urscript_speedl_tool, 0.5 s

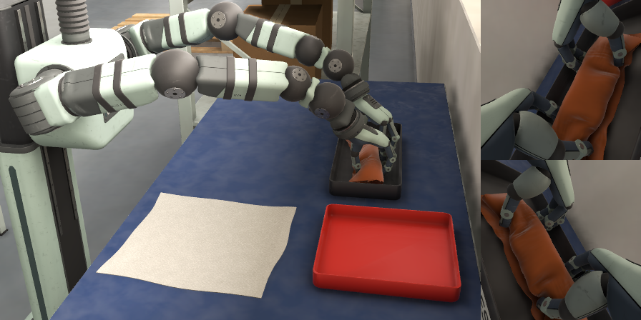R 248 588 1161, 4 100 6, 98 -5 20, 35, tips 15 17 105, 16 64 107, 3 65 105, -10 56 102. L 275 588 1261, 1 100 -7, -81 5 58, 41, tips 21 -8 105, 19 -57 108, 3 -67 104, -11 -48 102. Base. Camera 606, -2 43 90, 100 4 0

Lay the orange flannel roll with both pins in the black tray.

speedl(in_tool([0.000, 0.000, 0.000, 0.00, 0.00, 0.00]), a=5) # right
rq_move(75) # right
set_thumb([-0.005, -0.072, 0.012]) # right
set_index([0.003, 0.058, 0.008]) # right
set_middle([0.000, 0.014, 0.002]) # right
set_ring([0.000, 0.031, -0.001]) # right
speedl(in_tool([0.001, 0.000, 0.000, 0.00, 0.00, 0.00]), a=5) # left
rq_move(77) # left
set_thumb([-0.014, 0.061, 0.010]) # left
set_index([0.000, -0.083, 0.007]) # left
set_middle([0.000, -0.011, 0.002]) # left
set_ring([0.000, -0.044, -0.001]) # left
set_base([0.000, 0.000, 0.000])
